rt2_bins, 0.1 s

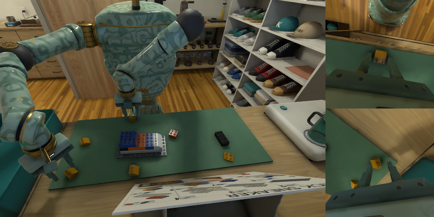R 605 -269 898, 0 0 -100, 77 -64 0, 44. L 342 -61 875, -1 1 -100, 5 100 0, 45. Base. Camera 880 21 1366, -75 9 -65, 12 99 0

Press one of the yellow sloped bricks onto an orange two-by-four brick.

0 128 128 128 128 128 128 152 128 128 127 128 128 128 150 128 128 128
